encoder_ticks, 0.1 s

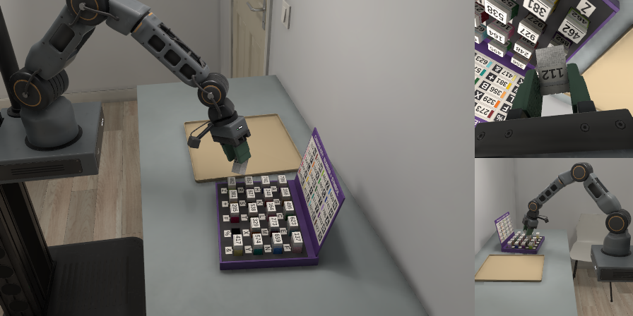R joints 23 34 97 -10 28 -49, 562 -230 140, 30 -22 -93, -50 79 -35, 33. Torso joints 525. Base. Camera 383 -1138 804, 15 79 -59, 98 -18 2
2310,2438,3149,1936,2366,1490,33,525,0,0,2048

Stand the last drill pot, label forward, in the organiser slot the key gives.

2398,2437,3157,2130,2324,1333,29,525,0,0,2048
